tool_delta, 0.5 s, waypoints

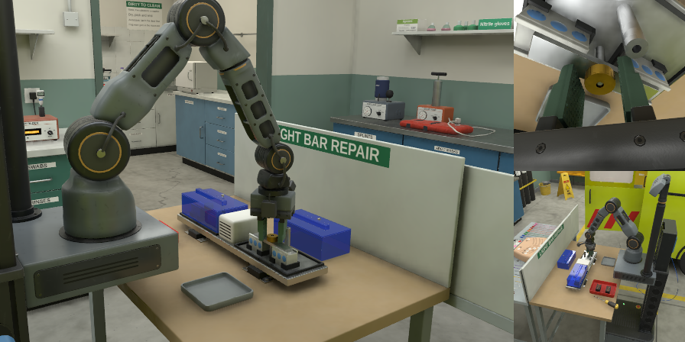R 43 420 1110, 0 100 0, 97 0 -26, 34. Base. Camera 513, 0 23 97, 100 -2 0

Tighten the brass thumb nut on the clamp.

R500500500500500487478 B500500500
